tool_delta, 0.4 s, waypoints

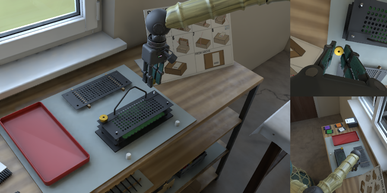R 92 707 901, 1 100 -1, -81 0 -58, 26. Base. Camera 798, 6 66 75, 100 -9 0

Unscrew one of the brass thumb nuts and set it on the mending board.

R486494549500499539488 B500500500
